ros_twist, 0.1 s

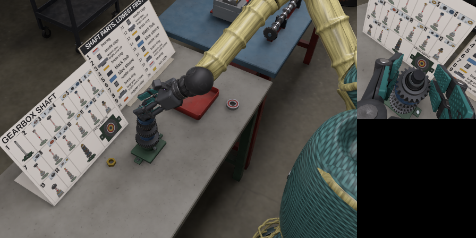R 689 154 237, 66 40 -64, 51 -86 0, 55. Base. Camera 48 746 1223, 41 -49 -77, -77 -64 0

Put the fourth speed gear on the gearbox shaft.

twist: {linear: {x: 0.000, y: 0.000, z: -0.010}, angular: {x: 0.00, y: 0.00, z: 0.00}}
gripper: {position: 0.075}
cmd_vel: {linear: {x: 0.000, y: 0.000}, angular: {z: 0.00}}
